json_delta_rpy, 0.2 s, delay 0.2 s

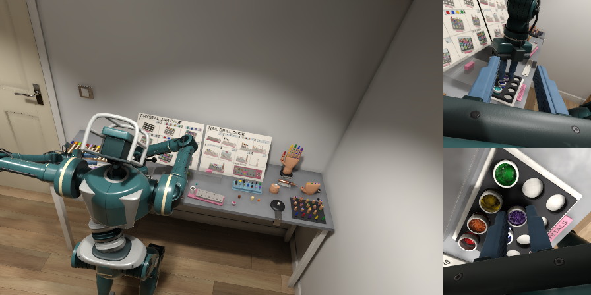R 388 18 32, 0 0 -100, -71 -71 0, 23. L 329 242 187, 26 -97 0, -97 -26 1, 44. Base. Camera -843 -384 1369, 78 -2 -63, 10 -98 16

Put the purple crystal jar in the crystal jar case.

{"right": {"position": {"x": -0.2, "y": 0.0, "z": -0.3}, "rotation": {"roll": 0.0, "pitch": 0.0, "yaw": -0.2}, "grip": 0.32}}
